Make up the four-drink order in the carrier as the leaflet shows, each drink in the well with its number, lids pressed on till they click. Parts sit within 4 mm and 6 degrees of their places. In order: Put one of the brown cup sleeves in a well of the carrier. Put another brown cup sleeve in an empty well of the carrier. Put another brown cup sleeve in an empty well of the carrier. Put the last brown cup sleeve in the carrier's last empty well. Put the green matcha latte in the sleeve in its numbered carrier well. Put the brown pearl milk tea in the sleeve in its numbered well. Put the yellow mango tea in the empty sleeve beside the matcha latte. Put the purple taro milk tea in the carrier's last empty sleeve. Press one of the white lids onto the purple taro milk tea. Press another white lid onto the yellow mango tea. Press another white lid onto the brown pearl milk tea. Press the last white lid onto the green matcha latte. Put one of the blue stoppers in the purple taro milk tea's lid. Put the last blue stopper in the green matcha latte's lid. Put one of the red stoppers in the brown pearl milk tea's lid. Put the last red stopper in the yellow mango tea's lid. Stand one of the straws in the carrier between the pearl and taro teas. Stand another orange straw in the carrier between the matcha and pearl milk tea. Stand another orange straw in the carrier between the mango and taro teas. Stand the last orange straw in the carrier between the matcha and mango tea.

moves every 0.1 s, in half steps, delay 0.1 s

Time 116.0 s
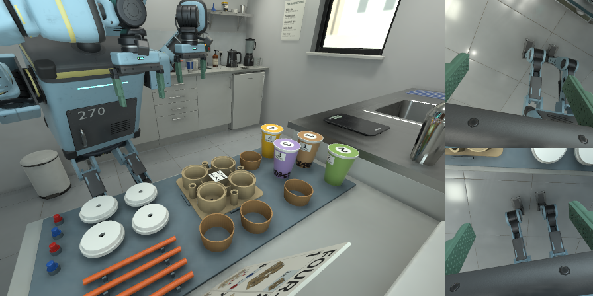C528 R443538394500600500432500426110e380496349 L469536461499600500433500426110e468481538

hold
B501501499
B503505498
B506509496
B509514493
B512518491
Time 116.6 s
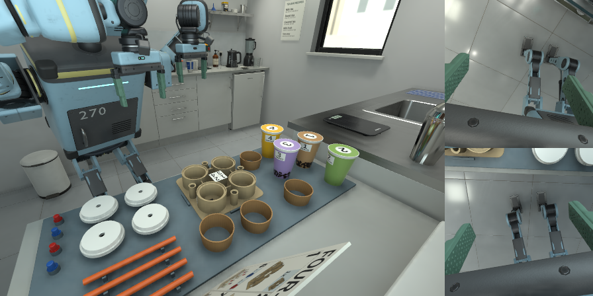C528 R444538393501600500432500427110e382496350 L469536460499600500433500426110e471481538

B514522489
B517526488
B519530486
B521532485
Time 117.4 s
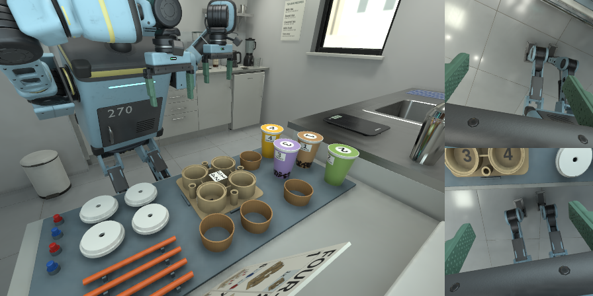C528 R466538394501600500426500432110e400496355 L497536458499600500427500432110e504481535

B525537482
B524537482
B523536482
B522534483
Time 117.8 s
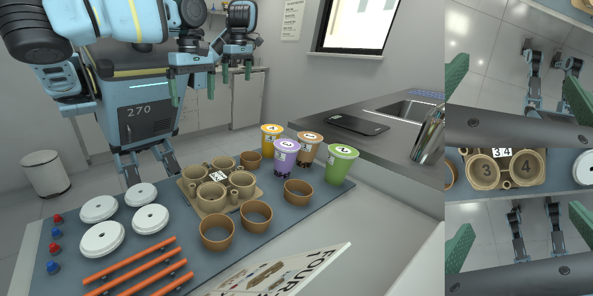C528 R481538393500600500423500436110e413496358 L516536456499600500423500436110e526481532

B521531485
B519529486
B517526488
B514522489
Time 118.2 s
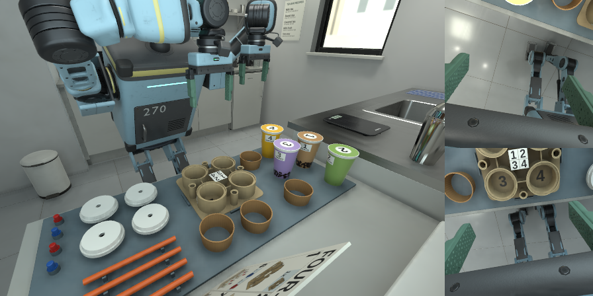C528 R494538391500600500420500440110e424496359 L531536452499600500420500440110e545481528

B512518491
B509514493
B506509496
B503505498
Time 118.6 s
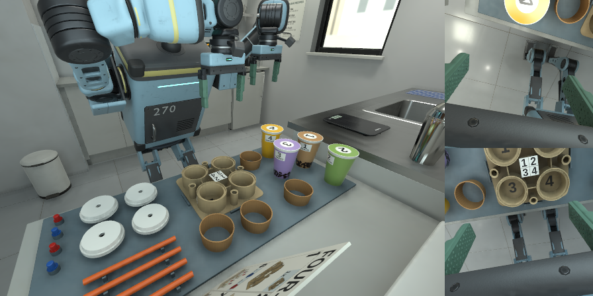C528 R501538390500600500418500442110e430496360 L540536450499600500419500442110e556481526

hold
hold
hold
hold
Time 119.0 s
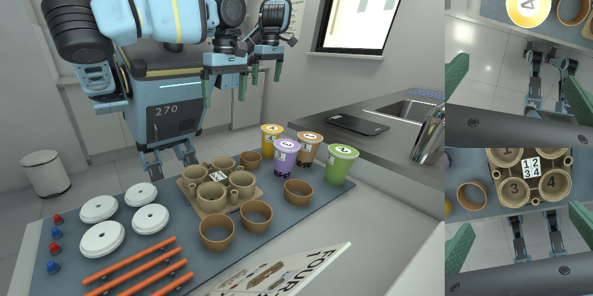C528 R502538390500600500418500443110e431496360 L541536450499600500418500442110e558481525

hold
R498518480500496500494 L515524489
R494536458500494500500 L530548477500502500500
R492556438500492500500 L545570466500504500500
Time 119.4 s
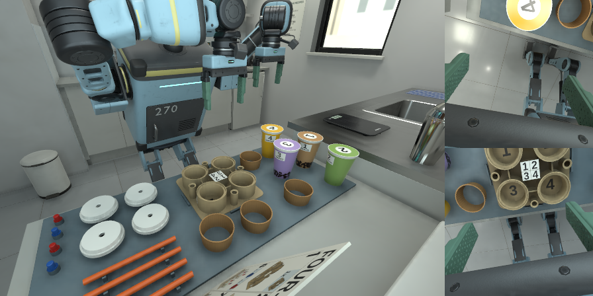C528 R501541387501600500419500441104e431497359 L543540449499600500418500442110e559481525

R491564428500490500500 L555580461500504498500
R491568424500488500500 L557586461498504498500
R491568424500488500500 L555584461498504498500
R489568425500488500500e476536478 L545570468498504500500
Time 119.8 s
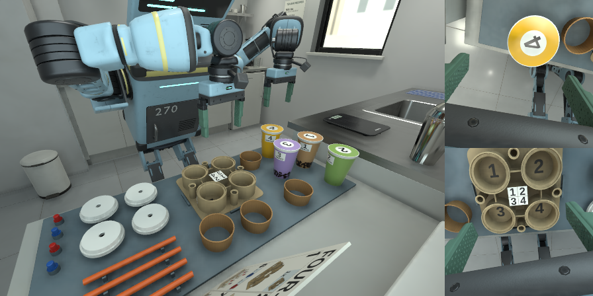C528 R500552374501600500423500436104e426506353 L553555442500600501417500445110e565485517

R489568425500488500500 L534552475
R489568425500488500500 L519528486498502498500
R489568425500488500500
R491566424500488500500
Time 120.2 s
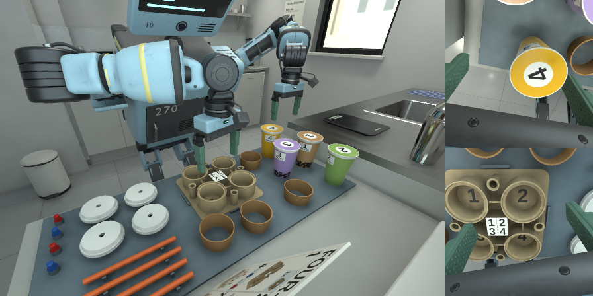C528 R498569356500600500430500429104e421515348 L561566436500600500415500447110e568488510

R491568424498490500500
R491568426498490500500
R492564430500490500500
R493556446500492500500
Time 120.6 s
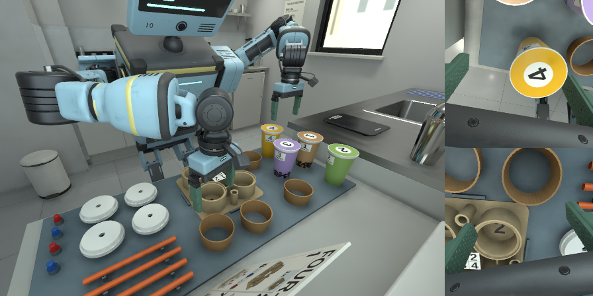C528 R496583339500600500436500423104e419524346 L561566436500600499415500447110e568488510

R495546468
R499526486498498498500
hold
hold
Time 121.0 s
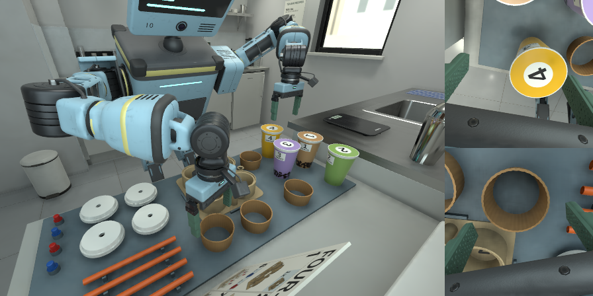C528 R495591333500600500439500421104e419529346 L561566436500600499415500447110e568488510

hold
R510520495
R515540493
R514550495
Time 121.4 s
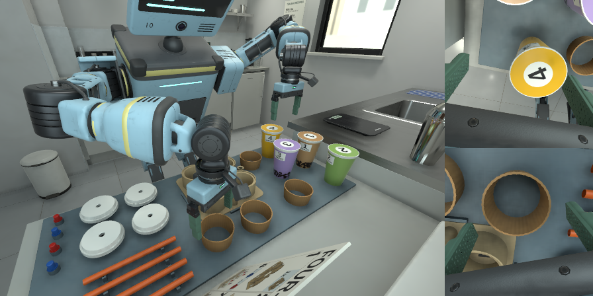C528 R496594333500600500439500421104e419530346 L560566436500600499415500447110e568488510

R506544497
R500528500 L500500500
R500508500500498498500
R500500500
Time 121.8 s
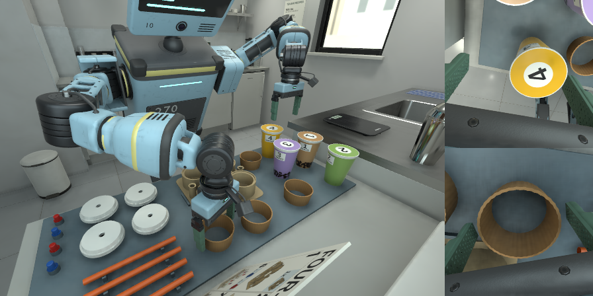C528 R497602332500600500439500421104e422535347 L561566436500600499415500447110e568488510

R500500500500500500471
hold
hold
hold
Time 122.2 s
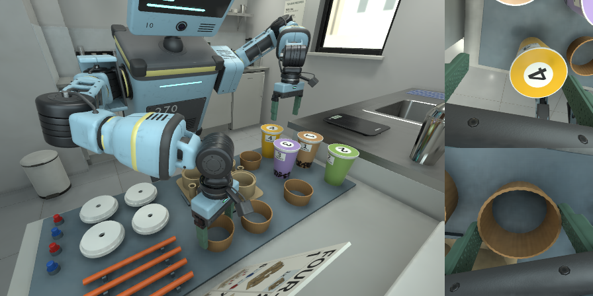C528 R497601332501600500439500421084e422535347 L561566436500600499415500447110e568488510

hold
hold
R500470500
R498440502
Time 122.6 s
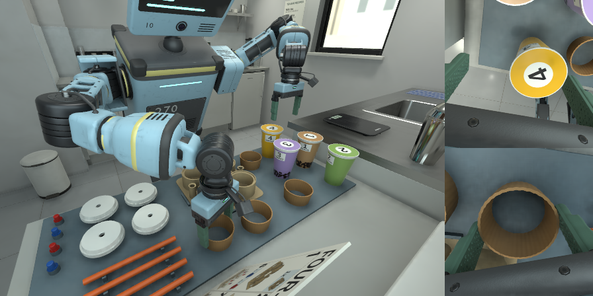C528 R497601332500600500439500421081e422535347 L561566436500600499415500447110e568488510

R495416514e486452497
R489416533e484446497
R478440562
R466474589
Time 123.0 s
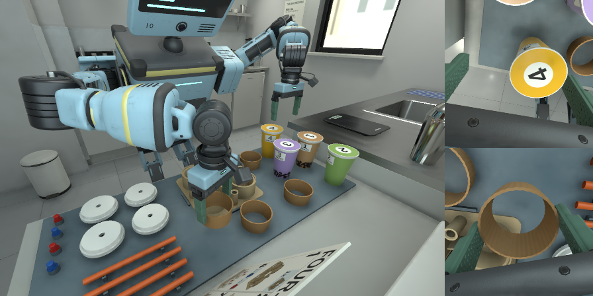C528 R496584337501600499439500421081e419526346 L561566436500600499415500447110e568488510

R461496602
R463498604
R463500604
R463500606e488486499
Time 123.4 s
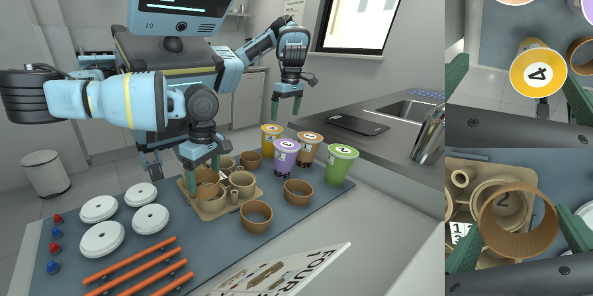C528 R488583359501600499439500421081e412523345 L561566436500600499415500447110e568488510

R461502604
R463502600
R471508581
R481514556
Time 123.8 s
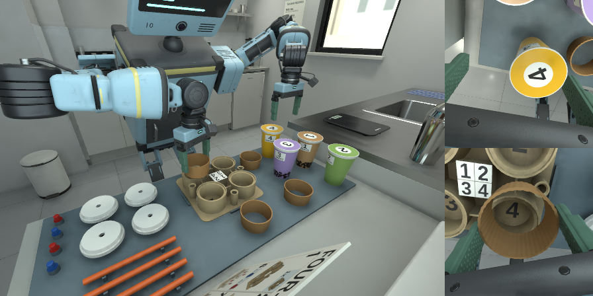C528 R480583378501600499439500421081e411521345 L561566436500600499415500447110e568488510

R491512529
R497504510
R500500502
hold
R500502500
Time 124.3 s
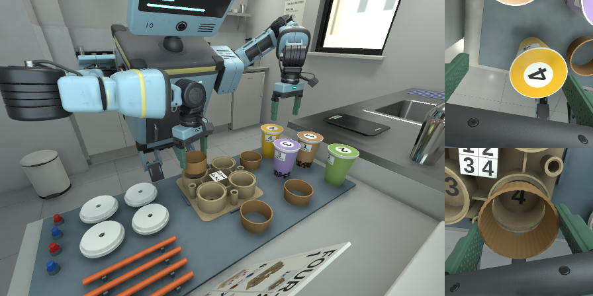C528 R478585385501600500439500421081e412521345 L561566436500600499415500447110e568488510

R502514500495500494500
R502524498493502491500
R500526500
R500524500498500498513
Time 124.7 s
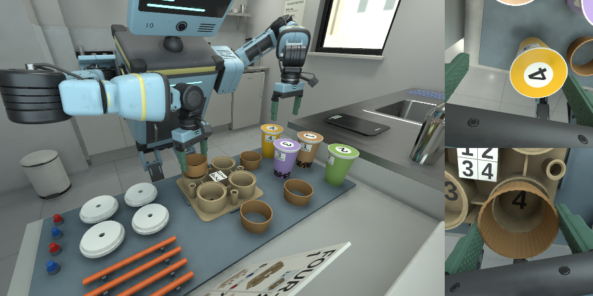C528 R478588385505600497438500421081e412523345 L561566436500600499415500447110e568488510

R500514500
hold
hold
hold
hold
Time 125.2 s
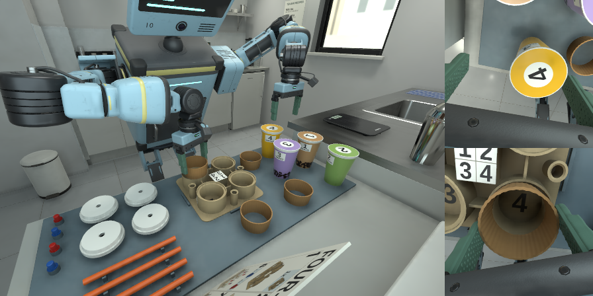C528 R478590385505600496438500421081e412524344 L561566436500600499415500447110e568488510

R500504500
hold
hold
hold
R500472500e498480502
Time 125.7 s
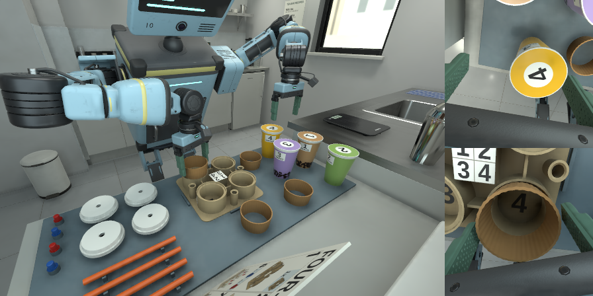C528 R478591385505600496439500421094e412524344 L561566436500600499415500447110e568488510

R496446496500502500500e488462501
R476434482500504500500
R451442468500508500500
R430464454502512502500
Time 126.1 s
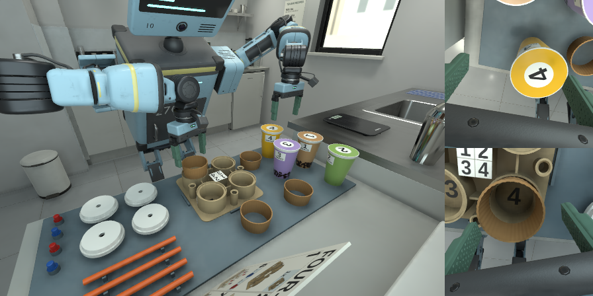C528 R475580383505600496437500422094e408519345 L561566436500600499415500447110e568488510

R417490445502514502500
R414500442502516502500e388510504
R413502444502516502500e391510514
R413500444502516504500e391512520
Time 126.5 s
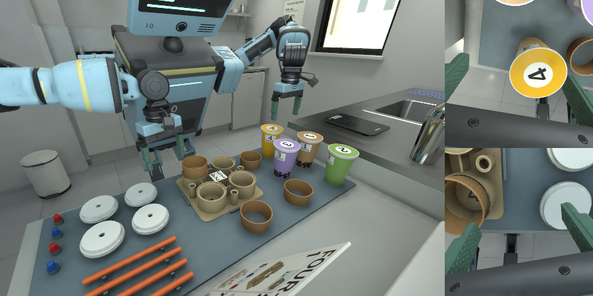C528 R457577371504600497429501430094e386519344 L561566436500600499415500447110e568488510

R413502444502514504500
R415502444502514502500
R415502444502516502500
R415500444500516502500
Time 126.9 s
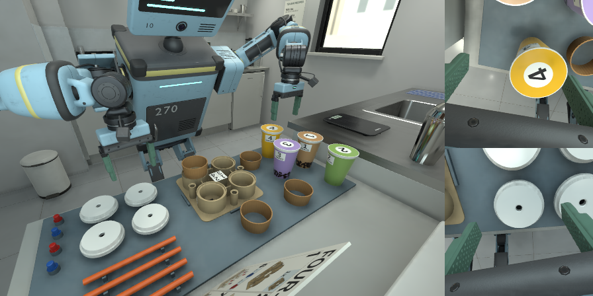C528 R438578359503600499422501438094e363523350 L561566436500600499415500447110e568488510

R417502445500514502500
R430502454500512504500
R449502467500510504500
R474500480
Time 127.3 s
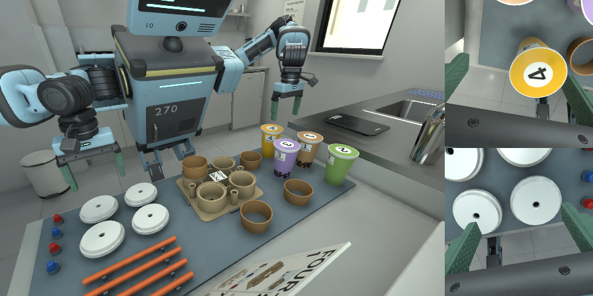C528 R422578349501600500416501446094e346528359 L560566436500600499415500447110e568488510

hold
R500500500500500500500
hold
R500500500
L502500500
L504498504500498500500
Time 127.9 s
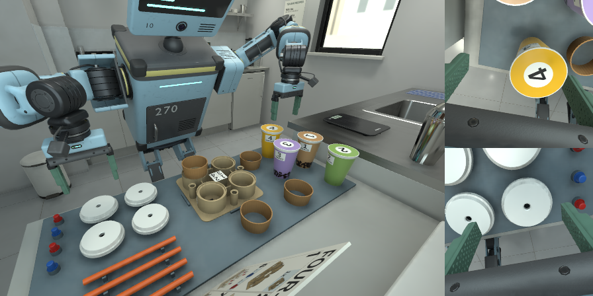C528 R420578347501600500415500447094e343529361 L561566436500600499415500447110e568488510

L507496507500494500500
L511496511498492500500
L515494513498492500500
L518492516498490500500e496502524
